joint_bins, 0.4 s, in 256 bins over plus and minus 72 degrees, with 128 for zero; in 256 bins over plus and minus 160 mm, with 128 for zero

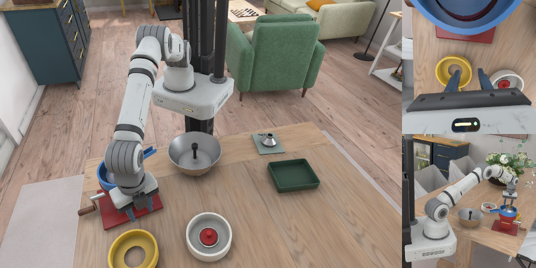R joints -23 57 57 0 66 139, 714 275 131, 0 0 -100, -90 44 1, 42. Torso joints 485. Base. Camera 972 600 756, -67 -35 -66, -47 88 0

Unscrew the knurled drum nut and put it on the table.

132 111 143 128 130 149 120 128 128 128 128
